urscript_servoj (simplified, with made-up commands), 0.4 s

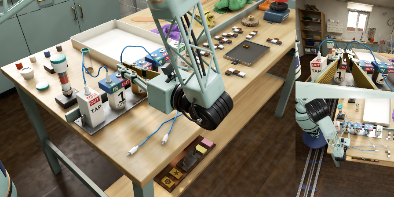R joints 46 57 103 47 101 16, 577 -213 182, 2 100 -5, 100 -2 -3, 12. Torso joints 101. Camera 98 -810 641, 55 57 -61, 69 -72 -5
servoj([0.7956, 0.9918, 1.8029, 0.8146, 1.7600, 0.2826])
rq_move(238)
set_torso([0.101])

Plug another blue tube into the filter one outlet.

servoj([0.7459, 1.0226, 1.8165, 0.8451, 1.7761, 0.2221])
rq_move(255)
